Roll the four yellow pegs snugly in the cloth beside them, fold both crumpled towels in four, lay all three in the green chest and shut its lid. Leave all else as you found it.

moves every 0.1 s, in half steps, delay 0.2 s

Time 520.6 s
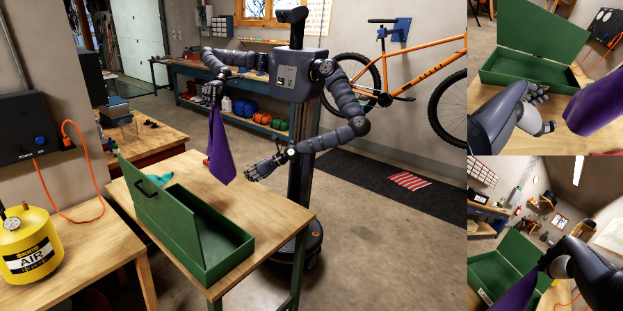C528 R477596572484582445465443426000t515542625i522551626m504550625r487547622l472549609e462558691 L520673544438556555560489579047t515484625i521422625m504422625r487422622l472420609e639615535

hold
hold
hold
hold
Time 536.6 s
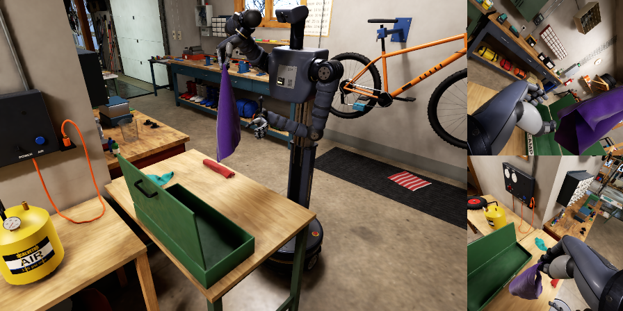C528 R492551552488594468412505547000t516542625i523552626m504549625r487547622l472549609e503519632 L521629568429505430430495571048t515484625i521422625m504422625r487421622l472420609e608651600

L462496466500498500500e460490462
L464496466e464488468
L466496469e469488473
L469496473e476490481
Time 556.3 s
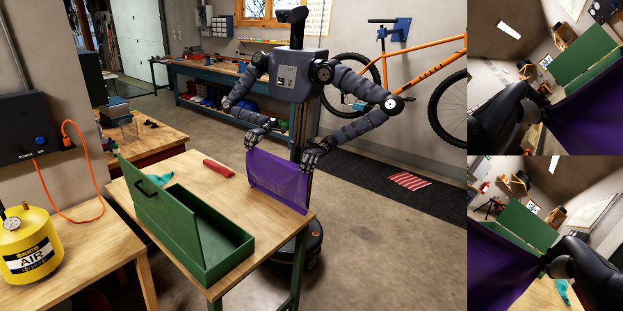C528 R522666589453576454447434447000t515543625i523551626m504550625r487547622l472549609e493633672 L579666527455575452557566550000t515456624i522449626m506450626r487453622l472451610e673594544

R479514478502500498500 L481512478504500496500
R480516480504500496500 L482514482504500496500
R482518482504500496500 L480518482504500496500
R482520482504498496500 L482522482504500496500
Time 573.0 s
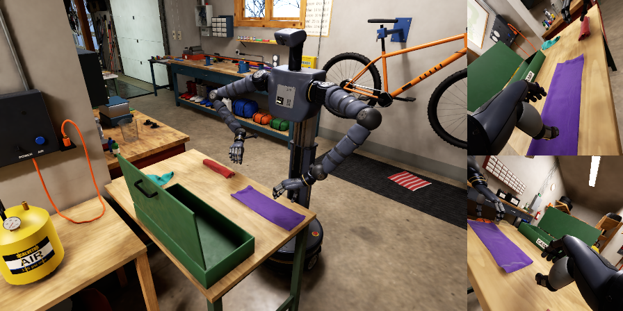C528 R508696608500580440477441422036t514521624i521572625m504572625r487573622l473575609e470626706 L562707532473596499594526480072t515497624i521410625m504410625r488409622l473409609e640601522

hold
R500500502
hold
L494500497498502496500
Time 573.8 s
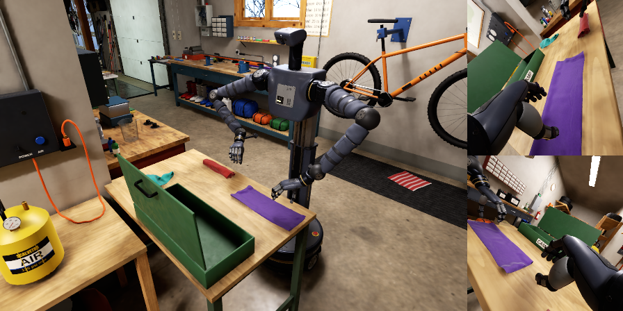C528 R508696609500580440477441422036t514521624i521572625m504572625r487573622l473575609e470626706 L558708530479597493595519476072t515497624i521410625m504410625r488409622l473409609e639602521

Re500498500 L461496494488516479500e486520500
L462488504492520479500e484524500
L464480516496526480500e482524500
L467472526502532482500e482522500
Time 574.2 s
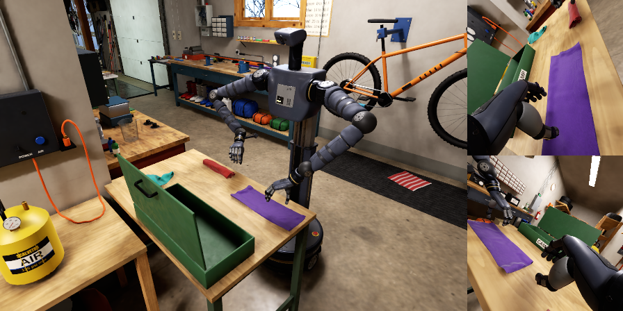C528 R508696609500580440477441422036t514521624i521572625m504572625r487573622l473575609e470626706 L550706530493599487593502463072t515497624i521410625m504410625r488409622l473409609e636606521

L470464536506536485500e480520500
L476458541511536491500e484522502
L482456540513536494500e490522503
L488460536514532498500e490520503
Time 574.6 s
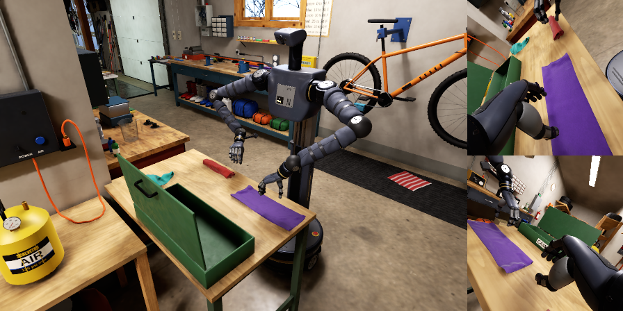C528 R508696609500580440477441422036t514521624i521572625m504572625r487573622l473575609e470626706 L545698538499600494580497440072t515497624i521410625m504410625r488409622l473409609e632611521

L491466527510526501500e492510501
L494476519508516501500e494508501
L495488511504508500500e496506500
hold
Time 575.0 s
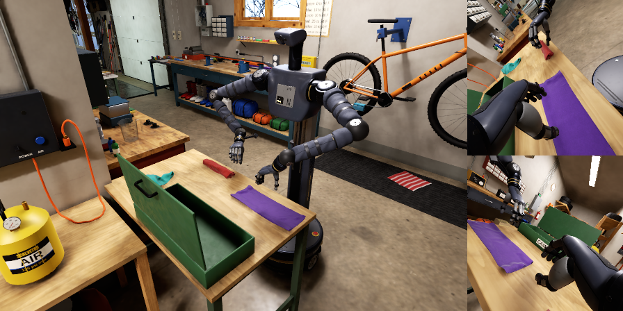C528 R508696609500580440477441422036t514521624i521572625m504572625r487573622l473575609e470626706 L543692543498600501569501428072t515497624i521410625m504410625r488409622l473409609e630613522

L500500500
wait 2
R500504500 L500504500
R500516500e500514498 L500516500e502516500
R500532500e500532500 L500532500e502534500
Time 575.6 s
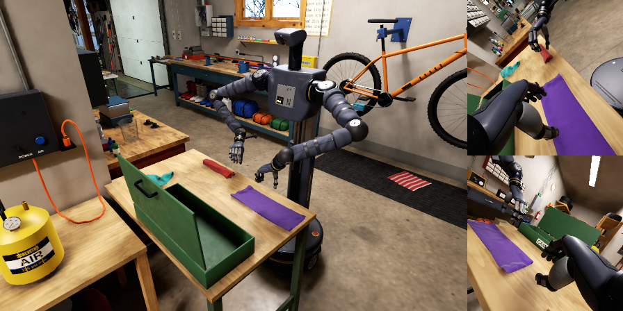C528 R508697609500580440477441422036t514521624i521572625m504572625r487573622l473575609e470626706 L543692543499600501568501427072t515497624i521410625m504410625r488409622l473409609e630614522

R500546500e500544500 L502546500e500544500
R500550500e502548498 L500550500e500546500
R500548500e502546498 L500548500e498546500
R500538500e500540500 L500538500e500540500
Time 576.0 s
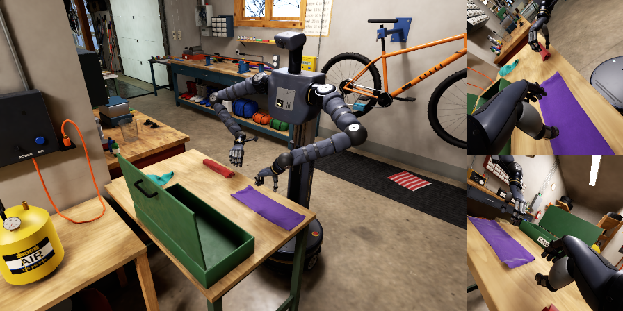C528 R508706609500580440477441422036t514521624i521572625m504572625r487573622l473575609e470635706 L543701543499600501568501427072t515497624i521410625m504410625r488409622l473409609e630623522

R500524500e498530504 L500524500e504530500
hold
hold
hold
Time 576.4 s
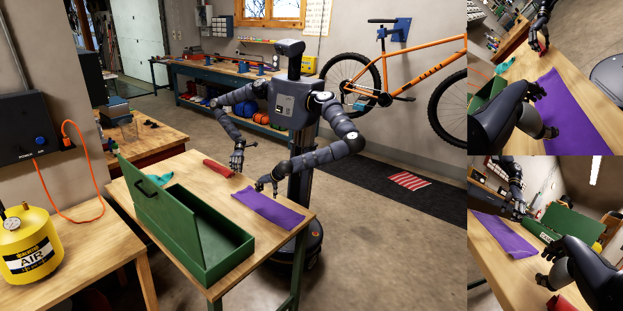C528 R508711608500580440477441422036t514521624i521572625m504572625r487573622l473575609e470641706 L543707543499600501568501427072t515497624i521410625m504410625r488409622l473409609e630629522

hold
hold
L500508500
L500518500t500503500i500496500m500496500r500496500l499496498
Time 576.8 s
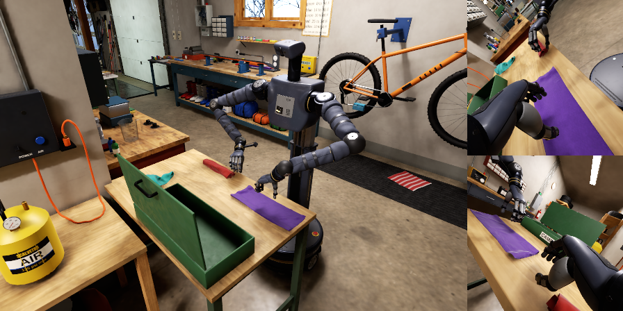C528 R508711608500580440477441422036t514521624i521572625m504572625r487573622l473575609e470641706 L543706543499600501568501427072t515497624i521410625m504410625r488409622l473409609e630629522

L498534500
L498548498t500503500l499495498
L498556498t500505500i500496500m500496500r500496500l500494497
L496554498t500504500
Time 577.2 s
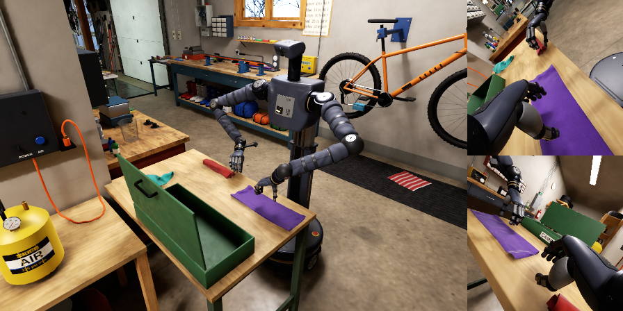C528 R508711609500580440477441422036t514521624i521572625m504572625r487573622l473575609e470641706 L542713543499600501568501427079t515500624i521406625m504406625r488406622l473408608e628632522

L498540498500502500500t500504500i500496500m500496500r500496500l500495498
L498524500l499495498
L500510500
hold
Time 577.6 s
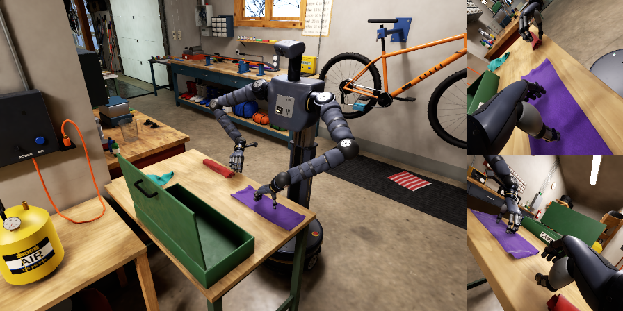C528 R508711608500580440477441422036t514521624i521572625m504572625r487573622l473575609e470641706 L542722543499600501568502426088t515505624i521401625m504402625r488401622l473403606e625637524

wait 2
L500502500
L500506500
L500508500
L500508500
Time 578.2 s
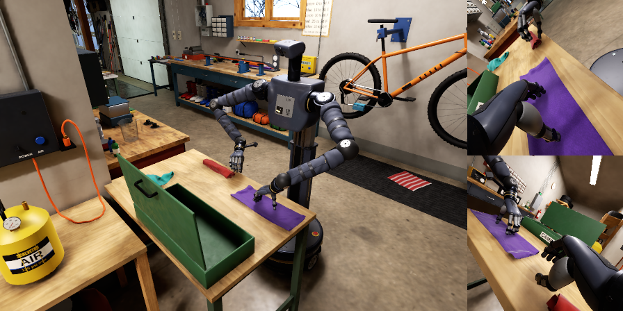C528 R508711609500580440477441422036t514521624i521572625m504572625r487573622l473575609e470641706 L542723543499600501568501426089t515505624i521401625m504402625r487401622l472401605e625638524

L500510500
L500510500
L500512500t500499500
R500500500 L500514500
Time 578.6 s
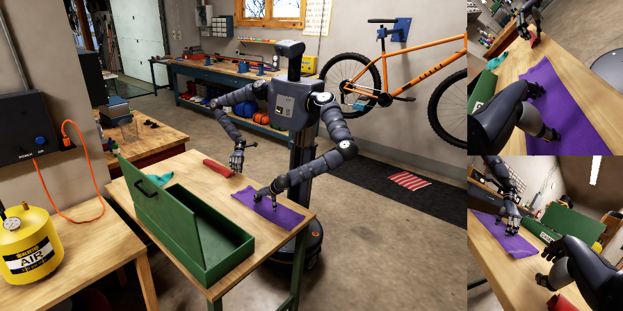C528 R508711609500580440477441422036t514521624i521572625m504572625r487573622l473575609e470641706 L542725543499600501568502426090t515506624i521401625m504402625r487401622l472401605e625638524

L502512500
L502510500t500497501m500498501
Lt500494502i500502501m500502501r500507500l500506503
L502508500t500489502i500505501m500503501
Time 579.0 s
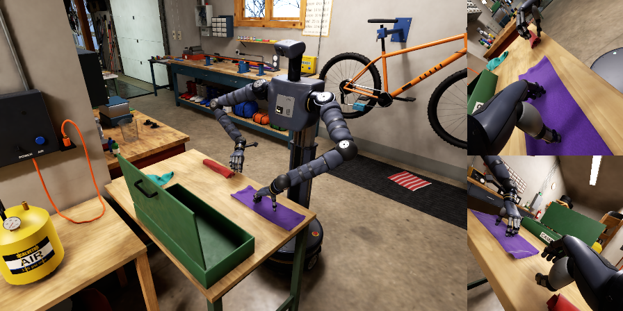C528 R508711609500580440477441422036t514521624i521572625m504572625r487573622l473575609e470641706 L541725543499600501568502426090t515507624i521401625m504403625r487401622l472401605e625639524

Lt500485502i500507501m500504500
Lt500479502i500509501m500506500
Lt501471500i499513501m500508500
Lt501472499i499512500m500507500r500502500l500501500
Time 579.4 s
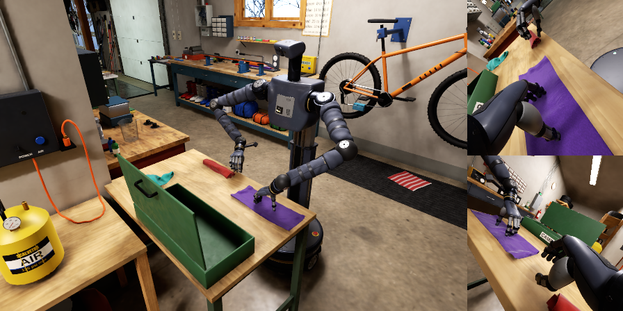C528 R508711609500580440477441422036t514521624i521572625m504572625r487573622l473575609e470641706 L541724543499600501568501426078t515500625i521407626m504406625r488408622l472407608e624638524

Lt502473497i500512500m500507500r500503500l500502501
Lt502483497i500509499m500507500r500507500l500506501
L504512500t501494498i500506499l500504501
Lt500510501i500499499m500499500r500501500l500501500
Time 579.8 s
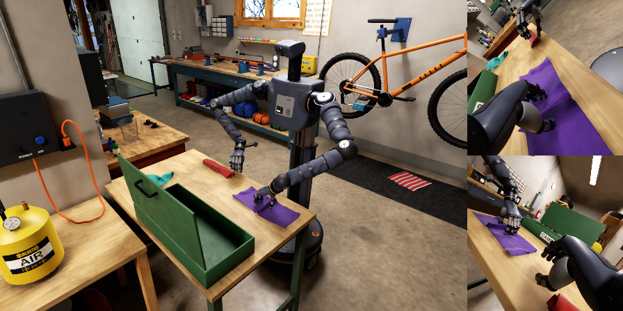C528 R508711609500580440477441422036t514521624i521572625m504572625r487573622l473575609e470641706 L541724543499600501568501426043t515474624i520418627m504414625r488410622l472408608e624638524

Lt499523501i501492499m500494500r500496500l500496499
Lt499525501i501490500m500493500r500495500l501498500
Lt500525500i501491500m500493500
Lt501521500i500496500l500499500
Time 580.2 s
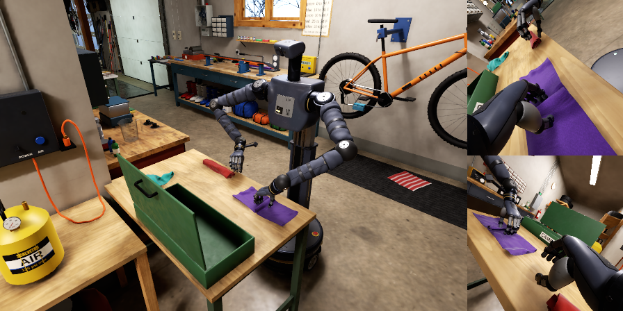C528 R508711609500580440477441422036t514521624i521572625m504572625r487573622l473575609e470641706 L541724543498600502568502426050t515479624i521415625m504414625r488411622l472410609e624639524

Lt502517499m500497500
Li500501500
Lt501495500i500502500m500501500r500505500l500504501
Lt501479501i500508500m500504500
